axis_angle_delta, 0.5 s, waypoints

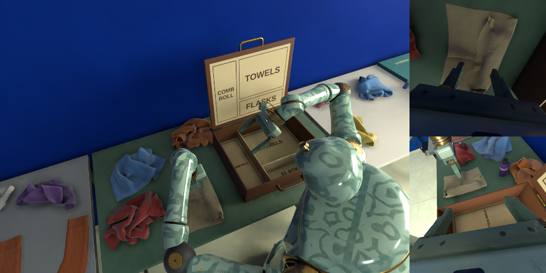R 465 -163 201, 50 59 -64, 76 -65 0, 110. L 567 80 82, -6 -10 -99, -56 -82 12, 57. Base. Camera 252 423 924, 39 -53 -75, -84 -55 -5

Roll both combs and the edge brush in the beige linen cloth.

right position: 0.0 0.0 0.0
left position: -0.6 -0.9 0.0; rotation: 0.82 -0.57 0.01 6.6; gripper: 6.0
base: 0.0 0.0 0.0
